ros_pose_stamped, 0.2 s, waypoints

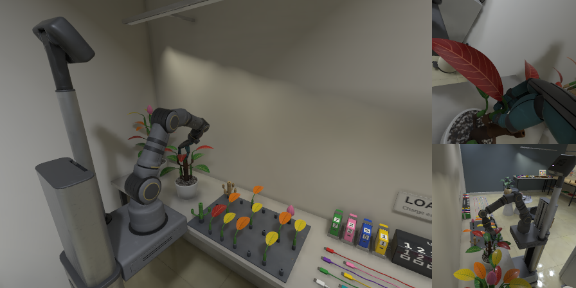R 425 170 261, 0 0 -100, -47 88 0, 3, tips 13 32 104, 21 47 105, 5 49 105. Base. Camera -283 -624 715, 74 59 -34, 62 -78 -2
pose: {position: {x: 0.4252, y: 0.1699, z: 0.2606}, orientation: {x: 0.240, y: -0.971, z: 0.002, w: 0.001}}
gripper: {position: 0.0033}
thumb: {thumb_x: 0.0128, thumb_y: 0.0318, thumb_z: 0.1043}
index: {index_x: 0.0206, index_y: 0.0469, index_z: 0.1054}
middle: {middle_x: 0.0054, middle_y: 0.0485, middle_z: 0.1045}
base: {forward: 0.0000, left: 0.0000, turn_left: 0.000}

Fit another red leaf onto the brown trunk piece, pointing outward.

pose: {position: {x: 0.4255, y: 0.1701, z: 0.2582}, orientation: {x: 0.240, y: -0.971, z: 0.002, w: 0.002}}
gripper: {position: 0.0000}
thumb: {thumb_x: 0.0141, thumb_y: 0.0390, thumb_z: 0.1019}
index: {index_x: 0.0193, index_y: 0.0431, index_z: 0.1039}
middle: {middle_x: 0.0052, middle_y: 0.0458, middle_z: 0.1036}
